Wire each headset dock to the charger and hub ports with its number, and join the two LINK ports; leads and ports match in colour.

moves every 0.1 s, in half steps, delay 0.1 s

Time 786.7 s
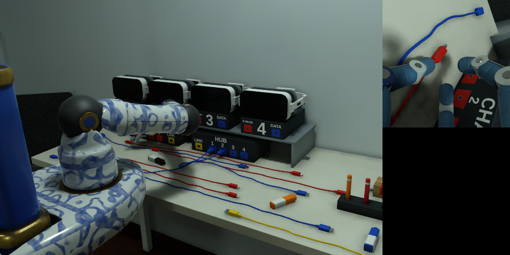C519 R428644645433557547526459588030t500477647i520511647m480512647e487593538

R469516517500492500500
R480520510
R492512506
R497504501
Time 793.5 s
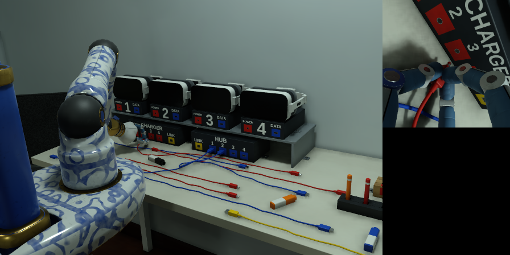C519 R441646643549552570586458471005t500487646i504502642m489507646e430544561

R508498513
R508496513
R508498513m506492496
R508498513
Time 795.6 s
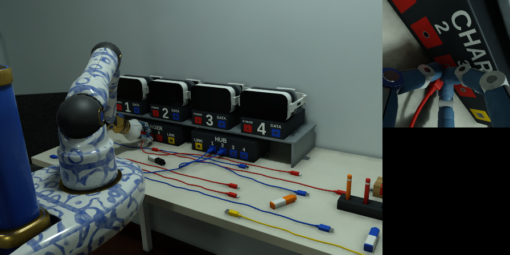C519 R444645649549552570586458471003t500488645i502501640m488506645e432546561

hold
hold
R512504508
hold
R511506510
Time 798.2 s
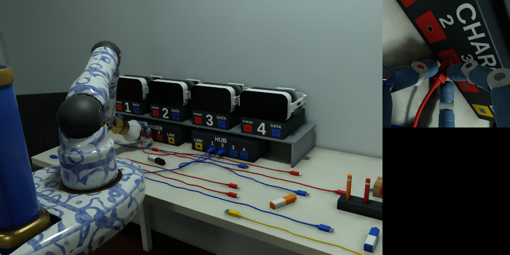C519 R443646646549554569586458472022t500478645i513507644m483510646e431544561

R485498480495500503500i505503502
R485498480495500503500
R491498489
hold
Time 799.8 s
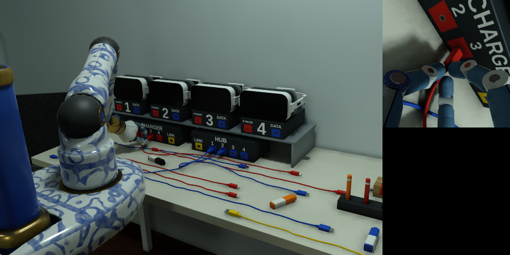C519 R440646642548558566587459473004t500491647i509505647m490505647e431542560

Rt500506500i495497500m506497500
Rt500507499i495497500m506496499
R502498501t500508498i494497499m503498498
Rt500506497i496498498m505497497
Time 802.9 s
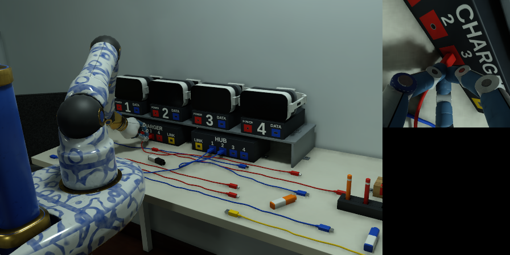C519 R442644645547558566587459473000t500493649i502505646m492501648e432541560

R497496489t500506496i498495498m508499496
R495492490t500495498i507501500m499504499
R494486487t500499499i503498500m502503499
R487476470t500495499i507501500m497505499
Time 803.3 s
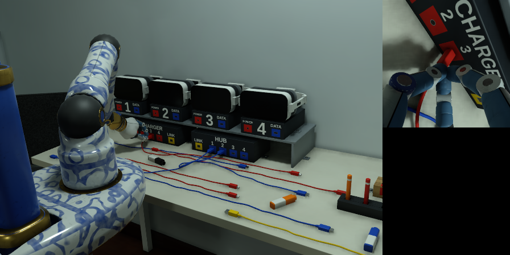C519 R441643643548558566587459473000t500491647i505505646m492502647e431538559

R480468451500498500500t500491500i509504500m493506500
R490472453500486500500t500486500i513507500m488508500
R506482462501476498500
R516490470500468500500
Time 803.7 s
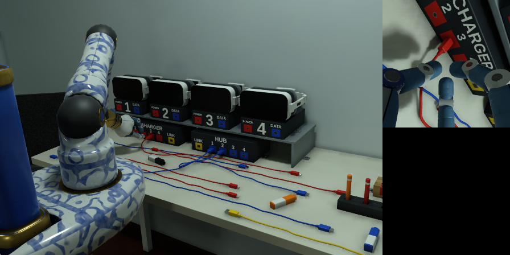C519 R438637634543557570589459479021t500481647i515509646m485509647e433529554

R519494475500466500500
R522496478500464500500
R525498481500464500500
R527500481500464500500
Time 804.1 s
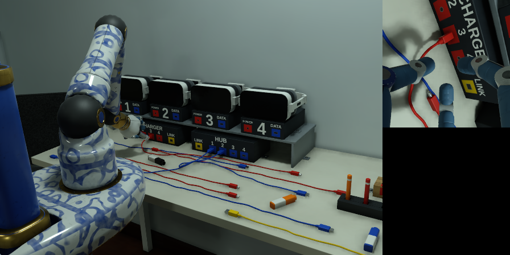C519 R442636629524557578591459502031t500477647i520511647m480512647e445524550

R527500481502464501500
R526500483501462503500
R527500488499462502500
R530502487500464500500
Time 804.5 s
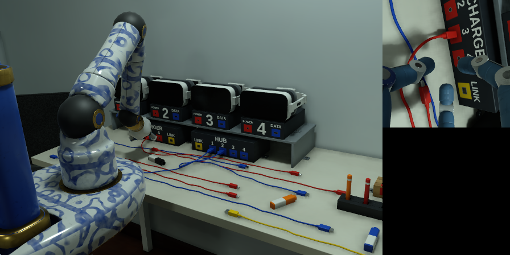C519 R447636625502557582587459527031t500477647i520511647m480512647e461524544

R527502488502464501500
R529502488502462501500
R531502489502462501500e581524457
R531502489500462500500e581530451
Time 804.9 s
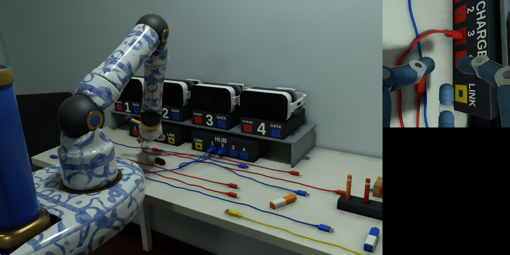C519 R452636622479557580577459549031t500477647i520511647m480512647e478528536

R528502490500464500500e582540447
R533502490502464501500e576544449
R535502490502464501500e548536469
R532506492502464501500e513522498
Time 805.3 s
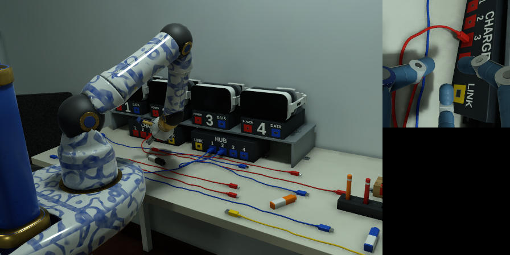C519 R458637620459556572561459567031t500477647i520511647m480512647e492535527

R528510490500464500500e491516522
R524512491500464500500e486520531
R521516492500464500500e489532532
R511526497500470500500
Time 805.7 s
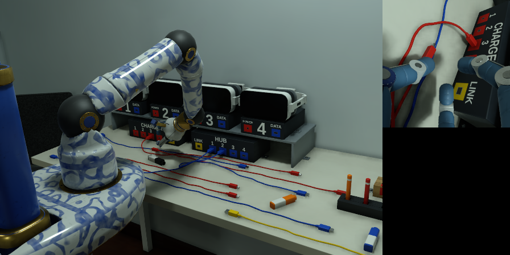C519 R464639617441556558541458581031t500477647i520511647m480512647e490540532

R501530503500478500500
R499520504500488500500
hold
hold
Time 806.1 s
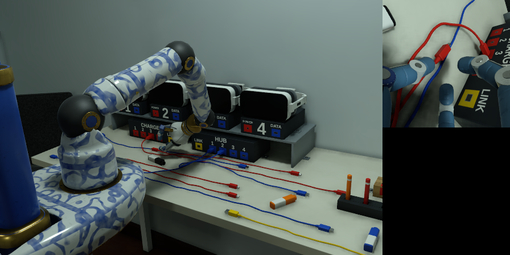C519 R464644617433556549529459586031t500477647i520511647m480512647e489546536

hold
hold
R473502512499496497500t500502500i498499500m502499500
R448506525497494497500t500505498i495498498m505497498
R449516528499496497500t500502500i498499500m502499500
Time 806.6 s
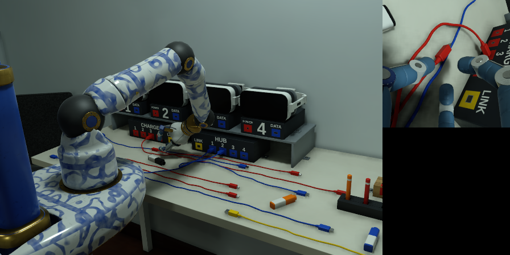C519 R460644619433557548527459587029t500478647i520511647m481511647e486546539

R467522519501496498500
R482514505500492500500
R489506494500488500500
R494500492500486500500
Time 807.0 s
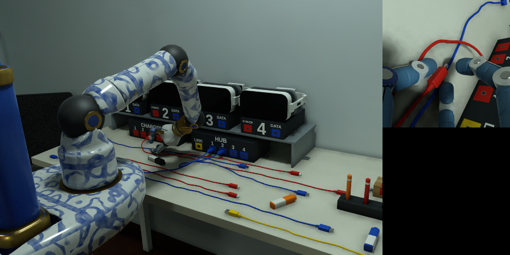C519 R454648622431558544522459589026t500479647i518510647m482511647e484549542

R496500492500486500500
R501502498
R504500506
R504500506
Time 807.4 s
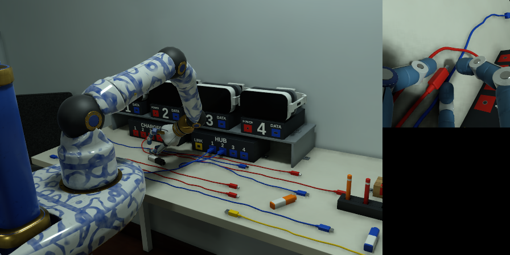C519 R453648621428558539516459590026t500479647i518510647m482511647e483551544

hold
hold
hold
R500500500e506502496
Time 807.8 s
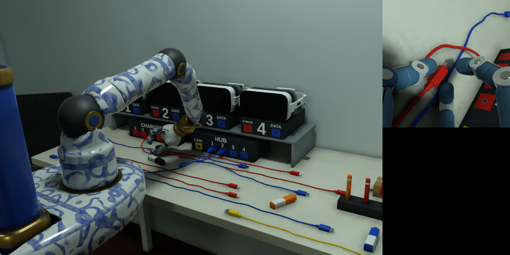C519 R454648621428558539516459590026t500479647i518510647m482511647e483551544

R500504500
R500506500
R500500500
Rt500499500m499499500
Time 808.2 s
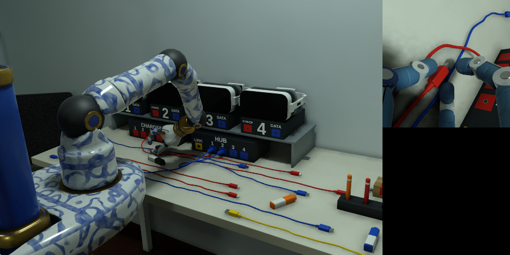C519 R453648621428558539516459590026t500480647i518510647m482511647e483552544

hold
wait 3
R500504500t500502500i498499500m502498500
R500508500t500505500i496497500m504497500
R502510501i495497500m504497500
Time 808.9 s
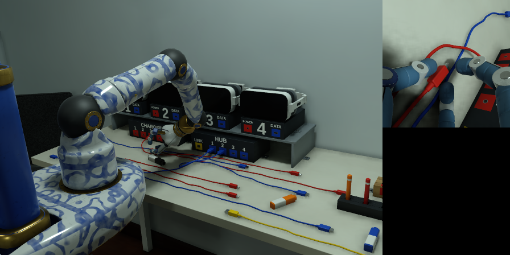C519 R453649621428558539516459590022t500481646i517510647m484510647e483552544

R502510501t500504500i495497500m504497500
R499510502t500504500i495497500m504496500
Rt500501500i498499499m501498499
Rt500506497i491495495m508493495
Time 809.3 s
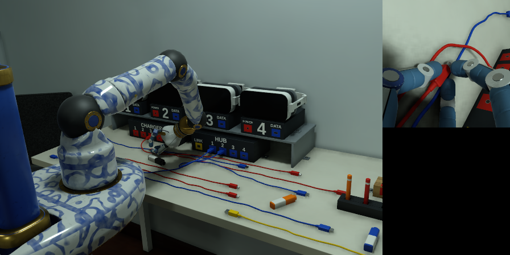C519 R454649621428558539516459590012t500486646i512506647m489509647e483553544

Rt500511494i485491490m515489490
Rt500514493i482490489m518487488
Ri488493492
Ri491495494
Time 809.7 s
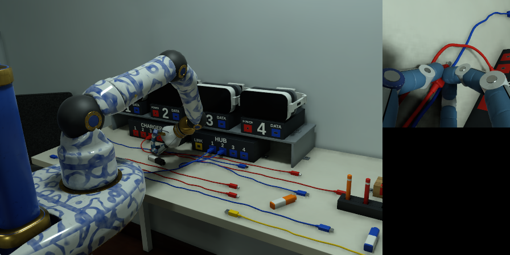C519 R453650621428558539516459590002t500489645i502501641m491509645e483553544

hold
R499504504
R494494513500508500500
R487486521500516500500
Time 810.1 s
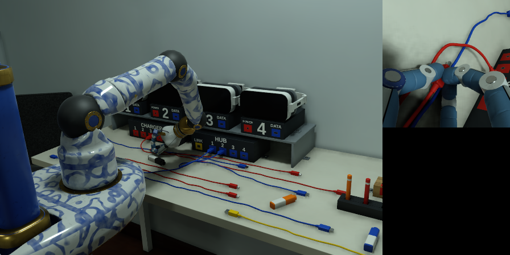C519 R453649622429558540518460590002t500489645i502501641m491509645e483552544

R486486518502526501500t500510495i495497497m513488491
R491490508502534501500t500508496i497499498m510490493
R496494501502536501500
R497496503502538501500e538492460
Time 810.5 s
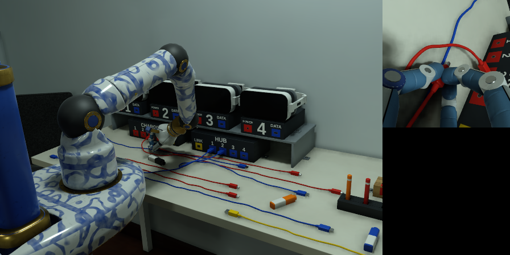C519 R451647625440557556538459583002t500488645i502501641m491509646e486547540

R496496505502538501500
R497496503502538501500t500509496i496498498m511489493
R496496501502534501500t500508496i497498498e549534453
R492496499501530503500t500509496i496498498
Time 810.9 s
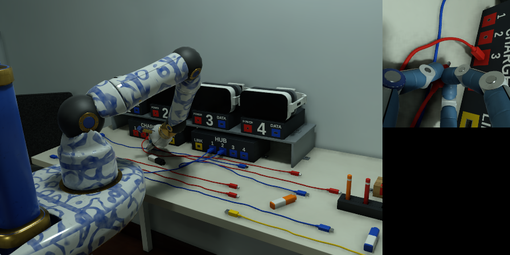C519 R451647626458556571560458568002t500488645i502501641m491509646e497551529

R491500501501530503500t500508496i497498498
R496500505500536500500m510490493
R500498506500540500500t500510495i495498497m512489492
R500498506503540499500t500511494i493497496m513488490
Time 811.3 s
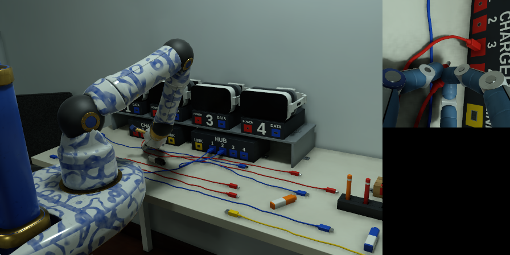C519 R450646627476555580575459551002t500488645i502501641m491509646e485542538

R498500508503540499500t500513493i492496495m515487489e428474548
R498498508503540499500e426480545
R498498508503538499500e433488539
R498498508502540501500t500512494
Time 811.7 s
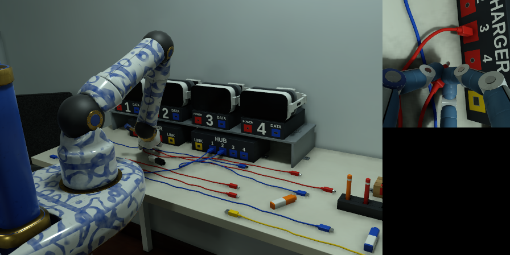C519 R450646629499554584586458528002t500489645i502501641m491509646e471538547

R495498509502540501500
R495498509501538498500
R495498509501540498500
R495496509503540499500t500511494i493497496m514487490
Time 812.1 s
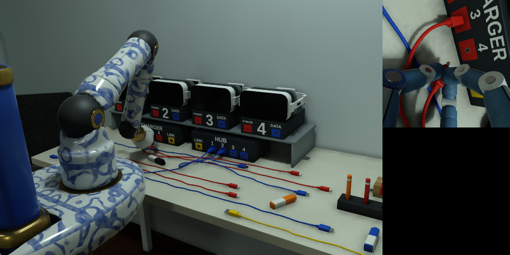C519 R450646630524554581590457502002t500489645i502501641m491509646e459538553

R494496511503540499500
R496498511503540499500
R494498517503534499500
R495500530503526499500i494497496m513488490
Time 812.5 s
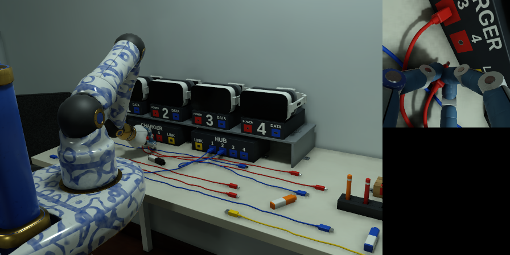C519 R449646632545552572587457477002t500489645i502501641m491509646e449541558

R496500530502514501500
R497500516500506500500t500506497i499500499m508490494
hold
hold
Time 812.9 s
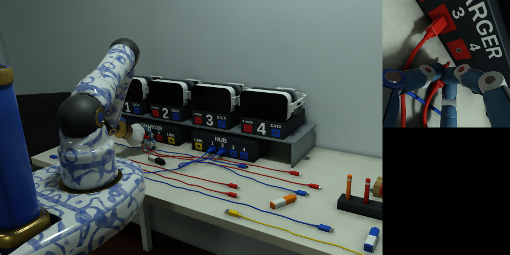C519 R449646636550552569585457471002t500488646i502501641m491509646e446544559

Rt500507496
Rt500508496i497499499m509490494
Ri497499498m509489493
R503498505t500509496m510489493
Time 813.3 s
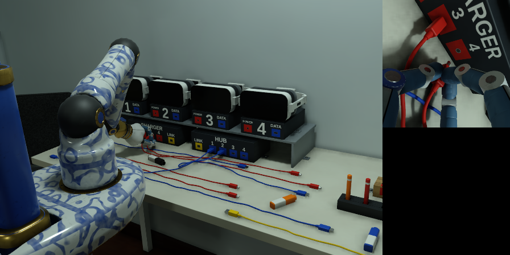C519 R449646636550552569585457471002t500488645i502501641m491509646e446544559

R507496511
R509496511
R508498509502502501500
R508498509
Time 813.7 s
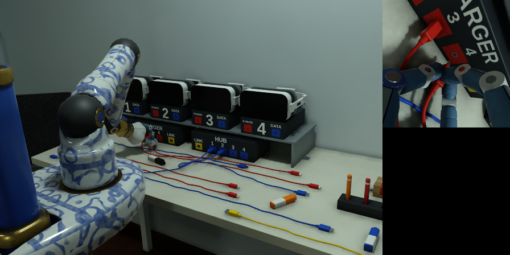C519 R451645638550552569585457470002t500488646i502501641m491509646e447544559

R507498511
R507498511
R508498509500502500500
R508498507
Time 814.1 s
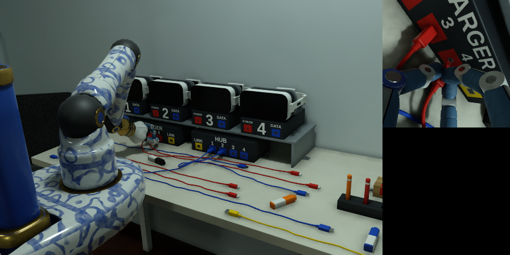C519 R452645640551552569585457469002t500488646i502501641m491509646e447544559

R506498506
R504498506
R504500506
R506502508t500510495i496498498m512488492
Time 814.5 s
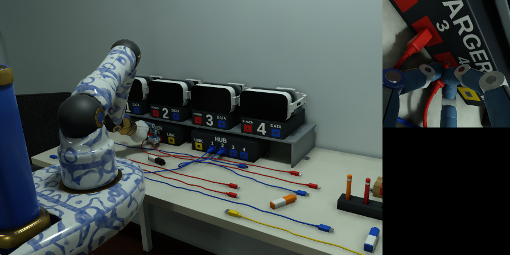C519 R453645641551552569585457469002t500488646i502501641m491509646e447545559

R506502508t500512494i494497497m513487490
R508502509t500513493i493496496m515486489
R508504509
R508504509
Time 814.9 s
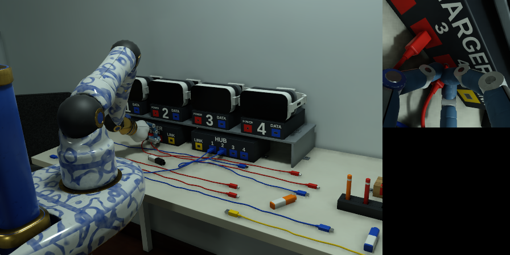C519 R453645642551552569585457469001t500489645i501501641m491509646e447545559

Rm516486488
hold
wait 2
R505506504
R502510501t500516490i490493492m520484484
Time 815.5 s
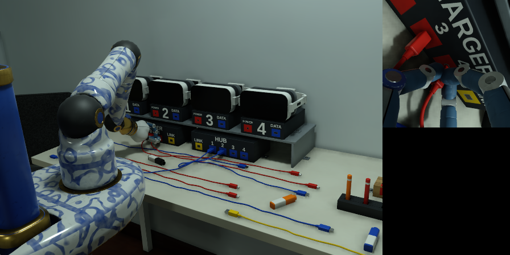C519 R453645642551552569585457469001t500489645i501501641m491509646e447546560

R503508503t500517490i488492491m521483483
R506506506
R508506509
R511506512
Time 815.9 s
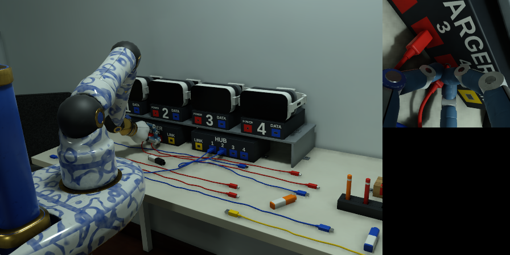C519 R453646642551551569585457469001t500489645i501501641m491509646e447546560

hold
Ri487492490
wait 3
R511508510
hold
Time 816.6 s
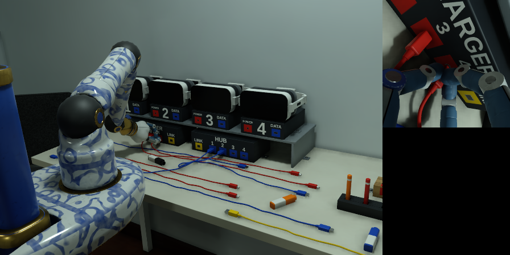C519 R453646642551552569585457469001t500489645i501501640m491509645e447546560

R509508511
hold
hold
R508506509
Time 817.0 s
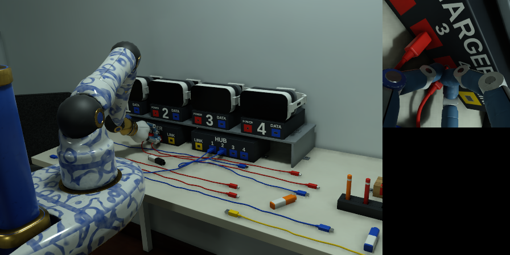C519 R454646643551551569585457469000t500490644i500500639m495510644e447546560

R508506507
R505506504
R504506499i489493492m518483485
R503506499t500510494i495497496m512486490
Rt500500499i507504503m499493498
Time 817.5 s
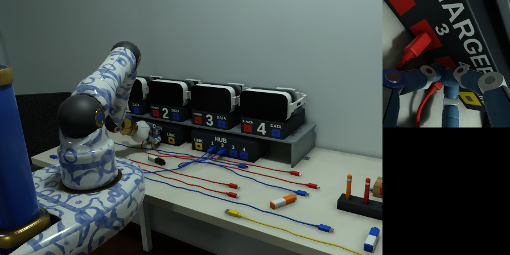C519 R454646643551551569585457469000t500490644i500500640m495510644e447546560

Rt500492502i515509507m490499502
Rt500491502i515509507m488499502
Rt500491502m487500503
Rt500495501m491500502
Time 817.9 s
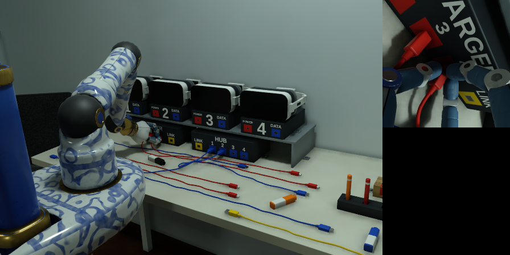C519 R454646643551552569585457469016t500482646i512507645m487509646e447546560

Rt500497501i505503502m497500501
Ri505503502m500500501
R501500498i506503502m501500500
R500500494t500497500i510505502m498502499
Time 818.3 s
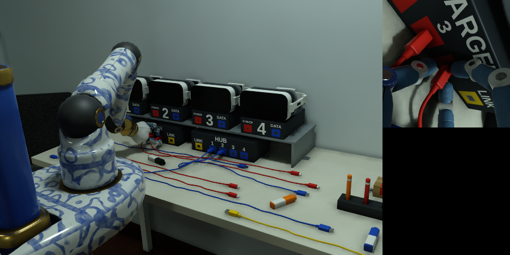C519 R454647642551552569585457469022t500479647i514508646m483510647e447546560

R494498487497498501500t500497500i510506502
R489496484495498503500t500497500i509506502m498501500
R485496480495498503500t500499500i503502500
R485496480495498503500t500501500i498499500e506486494
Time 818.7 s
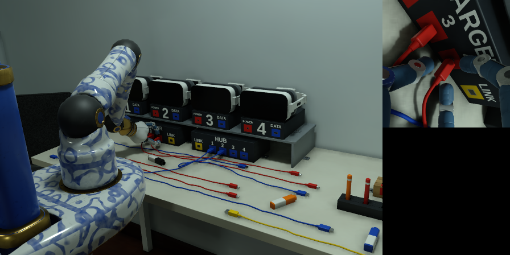C519 R452646639549554568586458471034t500476647i523514648m481511647e447544559

R485494480494498504500i496498499
R485496482494498504500t500502500
R491498489
hold
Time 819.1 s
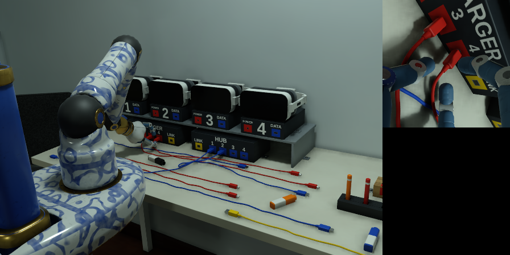C519 R449645635547557567587459474030t500477647i520512647m481511647e448541558

hold
R505502504500502500500t500504500i497498500m503499500
R508506507t500506500i496497500m505497500
Rt500506500i496497500
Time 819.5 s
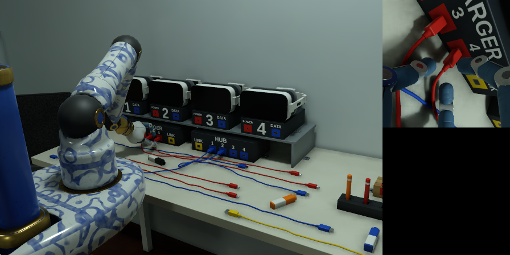C519 R450646636548557566587459473025t500481647i518510647m482510647e448542558

Rt500506500i495497500m505497500
Rt500506500i495497500m505497500
Rt500506500i495497500m505497500
Rt500506500i495497500m505497500
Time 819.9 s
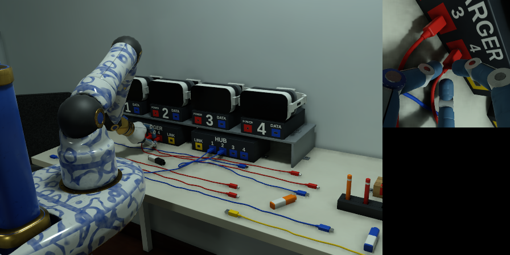C519 R450646636548558566587459473011t500488647i513507647m488507647e448542558

Rt500506500i495497500m505497500
Rt500506500i495497500m505497500
Rt500507499i495497499m505497499
R504498506t500507499i495497500m506496499
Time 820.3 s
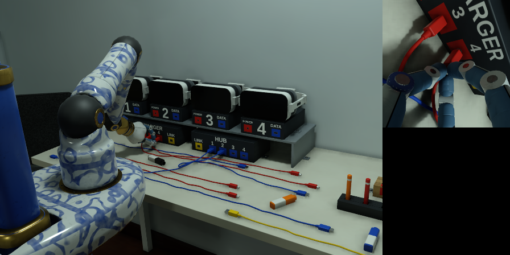C519 R450646636548558566587459473002t500493648i508504647m492505648e448542558

R508496509t500504498i494497499m507496498
R510496509t500503498m503498498
R511494512t500505497i496497498m505498497
R511494512t500510496i492495495m511495495
